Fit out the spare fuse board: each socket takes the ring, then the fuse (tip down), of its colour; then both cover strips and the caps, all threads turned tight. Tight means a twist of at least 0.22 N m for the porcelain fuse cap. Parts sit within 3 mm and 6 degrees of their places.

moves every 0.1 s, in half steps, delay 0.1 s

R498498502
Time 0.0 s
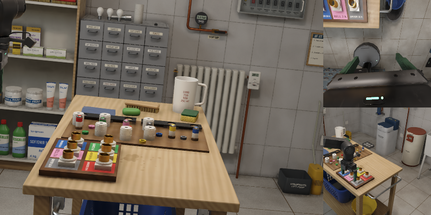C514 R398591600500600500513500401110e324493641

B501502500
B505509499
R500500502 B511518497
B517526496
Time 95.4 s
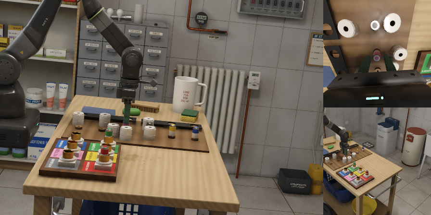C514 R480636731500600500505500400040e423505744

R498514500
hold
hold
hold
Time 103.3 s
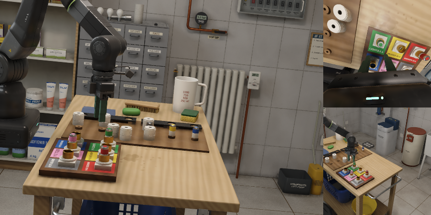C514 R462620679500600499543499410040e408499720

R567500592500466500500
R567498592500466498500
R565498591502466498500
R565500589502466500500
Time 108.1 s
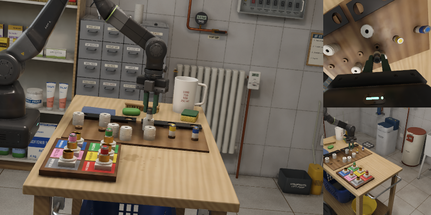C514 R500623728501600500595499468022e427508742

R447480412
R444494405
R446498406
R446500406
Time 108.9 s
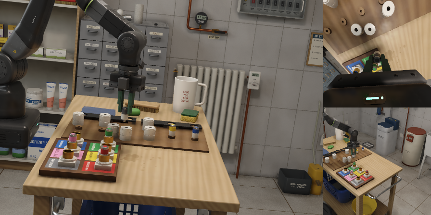C514 R478617690501600500595499468022e414501726

R444498407
R444498407
R444498407
R446498408
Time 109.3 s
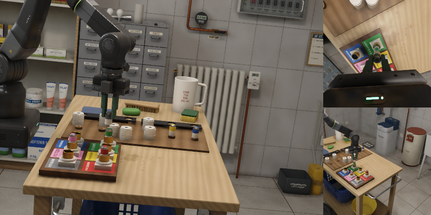C514 R467617670501600500595499468022e410501717

R446500408
R444500407
R444498407
R445504410
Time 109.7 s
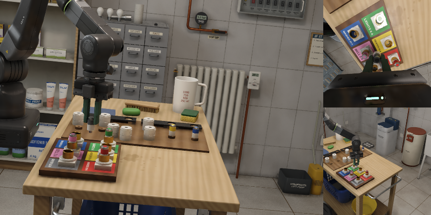C514 R455617650501600500595500468022e408503707

R449512416
R460528437
R476540461
R490540483
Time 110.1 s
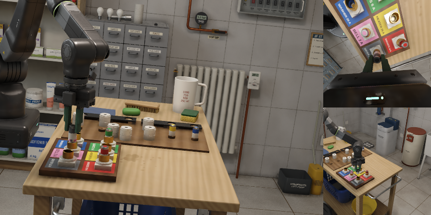C514 R445620632501600500595499468022e407506697

R496528496
R498512504
R500502504500500500500
hold
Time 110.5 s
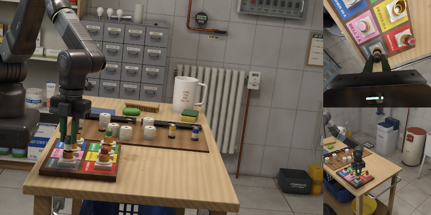C514 R443627630500600500595500468022e409509693

hold
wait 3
R500498504
hold
hold
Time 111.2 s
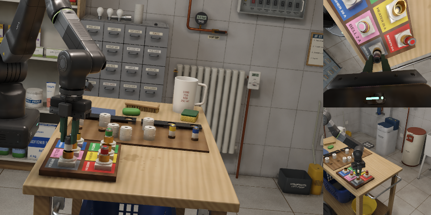C514 R443627630500600500595500468022e409509693

hold
R498500502
R498504502
R500508502
R500510502
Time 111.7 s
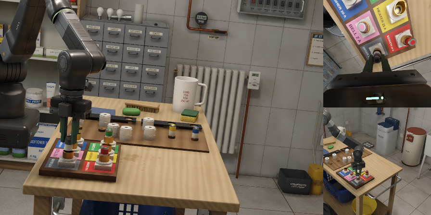C514 R443627630500600500595500468022e409509693

R500510502
R498508502
R498508502
R498508502
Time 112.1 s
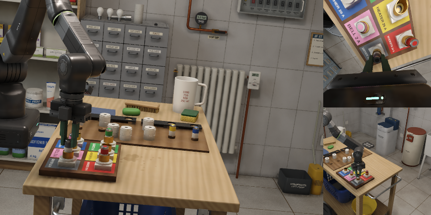C514 R444630630500600500595500468022e410510692

R500508502
R500512502
R500514502
R498514502
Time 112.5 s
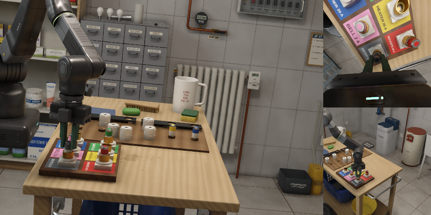C514 R444631630500600500595500468022e411511691

R498516502
R498518504
R498520504
hold
